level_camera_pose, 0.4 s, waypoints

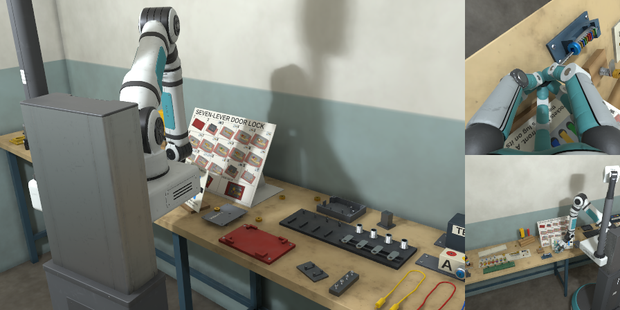R -309 712 1559, -44 78 44, 62 -9 78, 3, tips 0 -7 145, 12 -5 145, 7 10 145, -6 9 145, -13 -5 145. Base. Camera 750, -2 35 94, 100 5 0
R423678640456578544562491578003t500500500i500500500m500500500r500500500l500500500 B500500500

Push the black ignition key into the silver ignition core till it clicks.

R421678641456578544562491578003t499512492i490511493m492482488r508477483l513511491 B500501500
